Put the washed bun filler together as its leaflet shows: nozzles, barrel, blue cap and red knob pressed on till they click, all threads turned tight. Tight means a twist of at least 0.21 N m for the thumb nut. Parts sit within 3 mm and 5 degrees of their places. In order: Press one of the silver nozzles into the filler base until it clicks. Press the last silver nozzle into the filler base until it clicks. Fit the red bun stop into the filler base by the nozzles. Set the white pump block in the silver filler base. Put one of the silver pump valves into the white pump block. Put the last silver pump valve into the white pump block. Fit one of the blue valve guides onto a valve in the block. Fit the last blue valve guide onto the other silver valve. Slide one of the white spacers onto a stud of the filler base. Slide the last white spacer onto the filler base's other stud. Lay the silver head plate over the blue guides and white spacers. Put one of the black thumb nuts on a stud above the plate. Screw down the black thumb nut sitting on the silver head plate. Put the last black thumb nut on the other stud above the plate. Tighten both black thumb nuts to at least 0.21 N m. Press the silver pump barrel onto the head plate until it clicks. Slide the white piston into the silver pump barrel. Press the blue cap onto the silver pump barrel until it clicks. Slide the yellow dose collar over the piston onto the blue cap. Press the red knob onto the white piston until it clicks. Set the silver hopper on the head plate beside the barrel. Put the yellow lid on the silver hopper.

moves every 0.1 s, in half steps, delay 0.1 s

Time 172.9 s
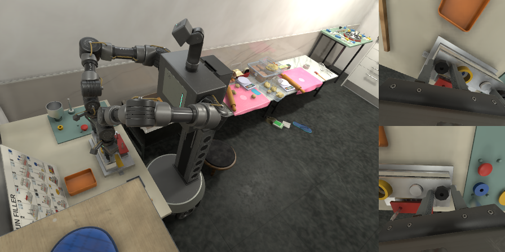C545 R415751463500600500426500567040e403659518 L442750422500600500425500566039e483640396

R502500499500436500500 L500500500500436500500
R500500500500404500500e506478494 L502502499500404500500
R500498500500390500500 L502502499500390500500
R500498500500390500500 L502500499500390500500
R501498502500390500500 L501500502500390500500
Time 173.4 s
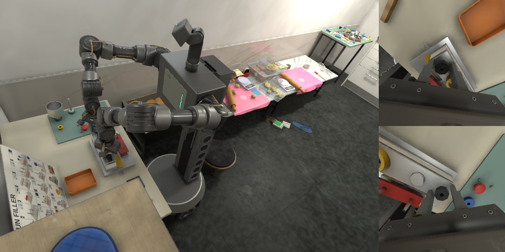C545 R416750463500600500400500505040e404655517 L442751422500600500400500503039e484646391

R499500503500390500500e505478497 L500500500500390500500
R500500500500388500500 L500500500500388500500
R500500500500388500500 L500500500500388500500
R502500499500390500500 L500500500500390500500e499520494
R500500500498390501500 L500500500499390498500
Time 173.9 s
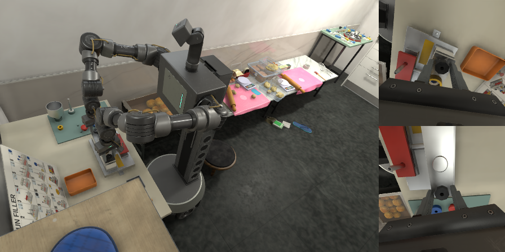C545 R416751463500600500448500415040e405651515 L442751422500600500450500413039e484652387

R500498500498390501500e511474491 L500500500499390498500
R500498500500388500500 L500500500500388500500
R500498500500390500500 L500500500498390501500
R500500500500390500500 L502500499500390500500
R500500500500390500500e502496499 L500500500500390500500e499502498
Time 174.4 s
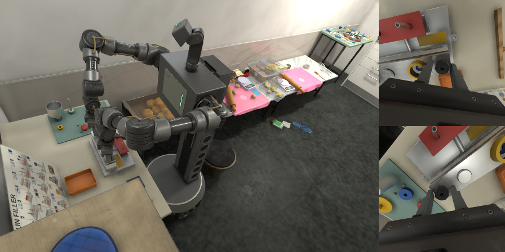C545 R416750463500600500542500409040e408645513 L442751422500600500544500410039e485658385

R501500502500388500500 L501500502500388500500
R501500502500388500500e498502501 L499498503500390500500e498494504
R500500500500388500500 L501500502500388500500e499494503
R499500498500390500500e498502501 L500498500500388500500
R500500500500390500500e496506505 L502500499500388500500e500500500
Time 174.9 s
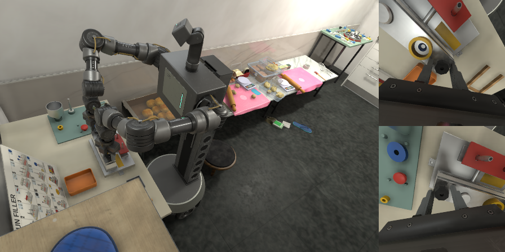C545 R415751463500600500599500485040e408645513 L442750422500600500599500487039e485657385

R501500502500390500500 L501500497500390500500e500500500
R500500500500388500500e499502503 L498500501500390500500e498498501
R500498500500388500500 L501500502500388500500e499496503
R500500500500388500500e499498503 L500500500500388500500
R500498500500388500500e498502504 L500498500500390500500e500500500
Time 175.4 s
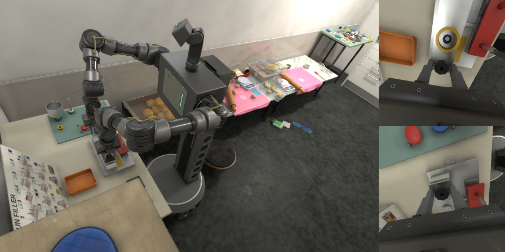C545 R415750463500600500567500574040e408645513 L442750422500600500566500575039e485657385

R502500499500390500500 L502500499502390499500e500502500
R500500500500390500500 L500500500500390500500
R500500500500412500500 L500500500500412500500
R502500499500456500500 L500500500500456500500
hold
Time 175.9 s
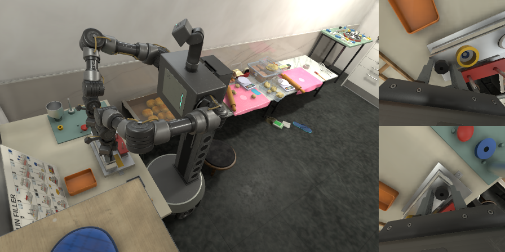C545 R416751463500600500495500600040e409644512 L442750422500600500494500600039e485659385

L501500502
R500498500500500500460 L501500502500500500460
hold
hold
R500500500
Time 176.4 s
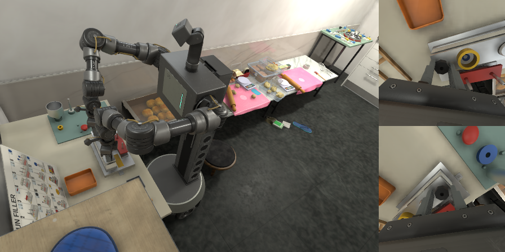C545 R416750463500600500495500600029e409644512 L442751422500600500493500600029e485660385

hold
hold
R500500500500524500500 L500500500500524500500
R500500500500566500500 L500500500500566500500e500480504
R500500500499598498500 L500500500500598500500
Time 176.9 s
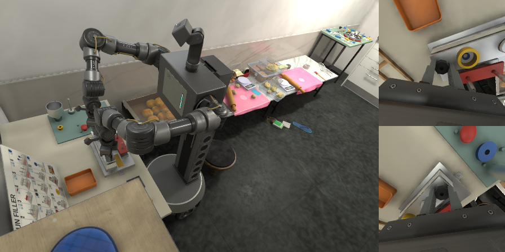C545 R416750463500600500524500597029e408645513 L442751422500600500522500597028e485658385

R500500500499608498500 L500500500500608500500
R500500500500612500500 L500500500500610500500
R500500500500612500500 L500500500500612500500e499474510
R500500500500612500500 L500500500500612500500
R500500500500610500500 L500500500500610500500
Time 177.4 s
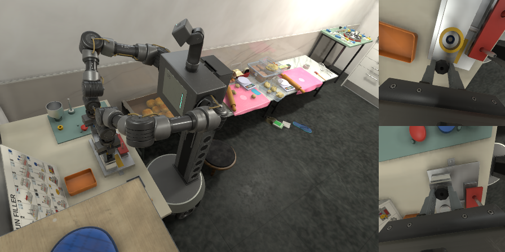C545 R415750463500600500590500543029e406651515 L442751422500600500590500545028e484652388

R500500500500610500500e493516509 L500500500500610500500e498476513
R500500500500610500500 L500500500500610500500
R500500500500610500500 L500500500500610500500
R500500500500610500500 L500500500500610500500e497474518
R500500500500612500500 L501500502500612500500
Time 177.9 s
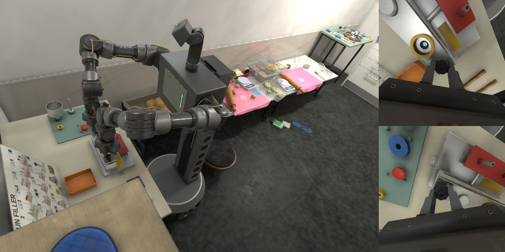C545 R415751463500600500581500441029e404656517 L442751422500600500582500442028e484646391

R500500500500610500500 L501500502500610500500e499486510
R500500500500612500500e499498503 L500500500500612500500
R500500500500610500500e502490499 L500500500500610500500e501504497
R500500500500610500500 L500500500500612500500
R500500500500612500500e498504501 L500500500500612500500e500502500
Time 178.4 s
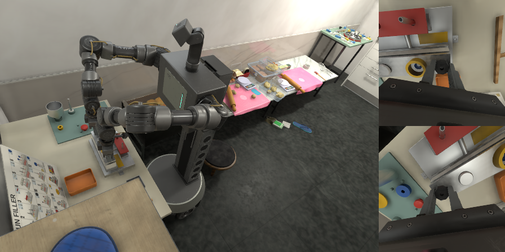C545 R415751463500600500495500400029e403657518 L442751422500600500497500400028e483644393

R500500500500610500500e502496499 L500500500500610500500e500500500
R500500500500610500500 L500500500500610500500e501502497
R500500500500610500500e500502500 L500500500500610500500e498502501
R500500500500612500500e502496496 L500500500500610500500e498502501
R500500500500612500500 L500500500500612500500e501502497
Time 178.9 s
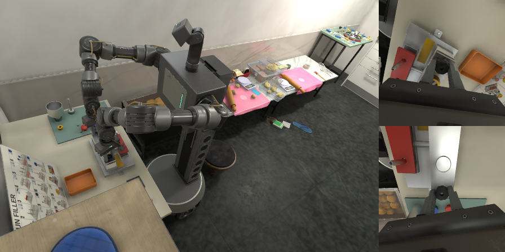C545 R415751463500600500414500449029e403657518 L442751422500600500415500447028e483644393

R500500500500612500500e500502500 L500500500500612500500e500502500
R500500500500610500500e502496496 L500500500500610500500e500500500
R500500500500610500500 L500500500500610500500
R500500500500612500500 L500500500500612500500
R500500500500612500500e498512501 L500500500500612500500
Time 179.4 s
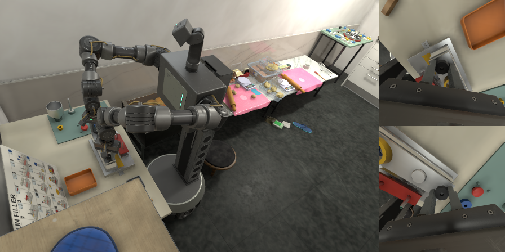C545 R416751463500600500410500544029e403659518 L442751422500600500409500542028e483643394

R500500500500586500500e500498500 L500500500500586500500
R500500500500544500500 L500500500500544500500
R500500500500514500500
hold
L500500500500500500500
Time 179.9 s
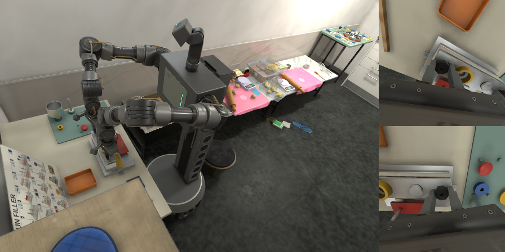C545 R416751463500600500427500568029e403659518 L442751422500600500425500566028e483640396

R500500500500500500511 L500500500500500500511
hold
hold
hold
R500500500500476500500 L500498500500476500500
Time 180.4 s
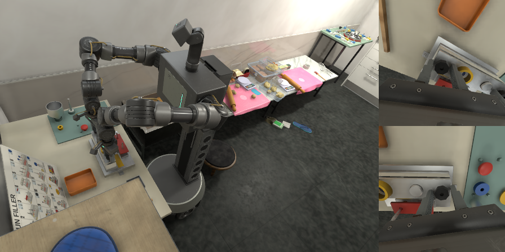C545 R415751463500600500426500568040e403659518 L442751422500600500424500565039e483640396

R500500500500434500500 L501498502500436500500
R502500499500402500500e506478494 L500500500500402500500
R502498499500390500500 L502502499500390500500
R500498500500388500500 L502500499500388500500
R500500500500390500500 L502500499500390500500
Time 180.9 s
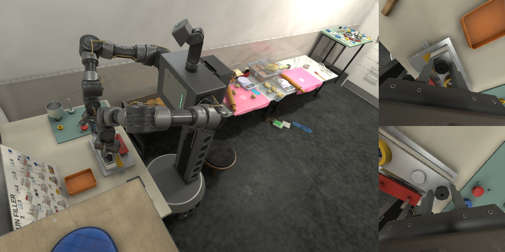C545 R416751463500600500401500487040e404655517 L442751422500600500401500485039e484646392

R500500500500390500500e509480488 L500500500500390500500
R500500500500388500500 L500500500500390500500
R500498500500388500500 L500500500500388500500
R501500502500390500500e508480493 L500500500500388500500
R500500500500392500500 L500500500500390500500
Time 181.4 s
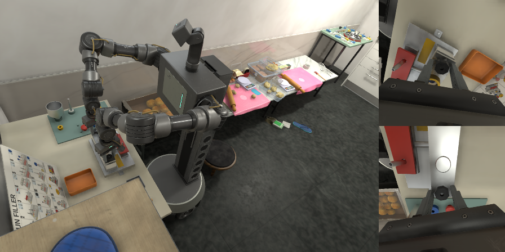C545 R415751463500600500455500411040e406650515 L442751422500600501458501409039e484652387

R500500500500390500500 L500500500499390498500e500518493
R500500500500388500500 L501500502499390498500
R500498500498390501500 L501500502498392501500
R501500502498390501500e502496499 L500500500498390501500
R500500500500390500500 L500500500500390500500e501504497
